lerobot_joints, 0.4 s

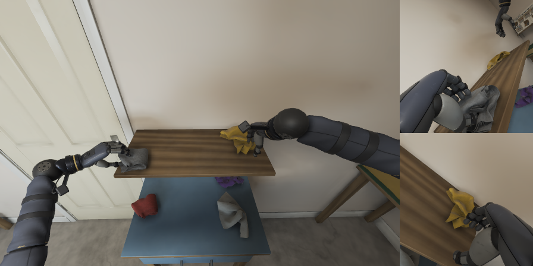R joints 85 54 -81 117 -128 76 -115, 560 -199 1243, 9 0 -100, 100 1 9, 55, tips 15 12 124, 21 82 125, 4 82 125, -12 82 121, -28 84 109. L joints 17 31 14 85 101 -75 -70, 565 306 1169, 42 -56 -71, -38 60 -70, 32, tips 15 -23 124, 21 -70 125, 4 -70 125, -12 -71 122, -28 -73 109. Torso joints 913. Base. Head 0 38. Camera 137 0 1638, 79 0 -62, 0 -100 0
{"right_j1.pos": 85.1, "right_j2.pos": 54.0, "right_j3.pos": -81.3, "right_j4.pos": 116.8, "right_j5.pos": -127.8, "right_j6.pos": 76.0, "right_j7.pos": -115.2, "right_grip.pos": 57, "right_thumb_x.pos": 14.7, "right_thumb_y.pos": 11.6, "right_thumb_z.pos": 124.5, "right_index_x.pos": 20.7, "right_index_y.pos": 81.7, "right_index_z.pos": 125.2, "right_middle_x.pos": 3.8, "right_middle_y.pos": 81.6, "right_middle_z.pos": 125.0, "right_ring_x.pos": -12.3, "right_ring_y.pos": 82.2, "right_ring_z.pos": 121.3, "right_little_x.pos": -27.5, "right_little_y.pos": 84.1, "right_little_z.pos": 109.4, "left_j1.pos": 16.6, "left_j2.pos": 30.8, "left_j3.pos": 14.3, "left_j4.pos": 85.3, "left_j5.pos": 100.8, "left_j6.pos": -74.6, "left_j7.pos": -69.6, "left_grip.pos": 34, "left_thumb_x.pos": 15.2, "left_thumb_y.pos": -23.2, "left_thumb_z.pos": 124.0, "left_index_x.pos": 20.7, "left_index_y.pos": -70.5, "left_index_z.pos": 125.1, "left_middle_x.pos": 3.9, "left_middle_y.pos": -70.3, "left_middle_z.pos": 124.9, "left_ring_x.pos": -12.3, "left_ring_y.pos": -71.2, "left_ring_z.pos": 121.8, "left_little_x.pos": -27.8, "left_little_y.pos": -72.8, "left_little_z.pos": 109.2, "t1.pos": 913.4, "forward.pos": 0.0, "left.pos": 0.0, "turn_left.pos": 0.0, "pan.pos": -0.1, "tilt.pos": 38.0}

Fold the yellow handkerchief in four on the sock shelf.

{"right_j1.pos": 85.1, "right_j2.pos": 54.0, "right_j3.pos": -81.3, "right_j4.pos": 116.8, "right_j5.pos": -127.8, "right_j6.pos": 76.0, "right_j7.pos": -115.2, "right_grip.pos": 57, "right_thumb_x.pos": 14.9, "right_thumb_y.pos": 11.7, "right_thumb_z.pos": 124.5, "right_index_x.pos": 20.8, "right_index_y.pos": 81.8, "right_index_z.pos": 125.2, "right_middle_x.pos": 3.8, "right_middle_y.pos": 81.7, "right_middle_z.pos": 125.6, "right_ring_x.pos": -12.3, "right_ring_y.pos": 82.2, "right_ring_z.pos": 121.3, "right_little_x.pos": -28.3, "right_little_y.pos": 84.2, "right_little_z.pos": 109.3, "left_j1.pos": 15.5, "left_j2.pos": 31.9, "left_j3.pos": 16.0, "left_j4.pos": 85.2, "left_j5.pos": 102.1, "left_j6.pos": -75.9, "left_j7.pos": -70.2, "left_grip.pos": 34, "left_thumb_x.pos": 15.2, "left_thumb_y.pos": -22.9, "left_thumb_z.pos": 124.1, "left_index_x.pos": 20.8, "left_index_y.pos": -70.3, "left_index_z.pos": 125.0, "left_middle_x.pos": 3.9, "left_middle_y.pos": -70.8, "left_middle_z.pos": 124.8, "left_ring_x.pos": -12.0, "left_ring_y.pos": -70.6, "left_ring_z.pos": 121.6, "left_little_x.pos": -27.8, "left_little_y.pos": -72.8, "left_little_z.pos": 109.2, "t1.pos": 913.4, "forward.pos": 0.0, "left.pos": 0.0, "turn_left.pos": 0.0, "pan.pos": 0.0, "tilt.pos": 38.0}
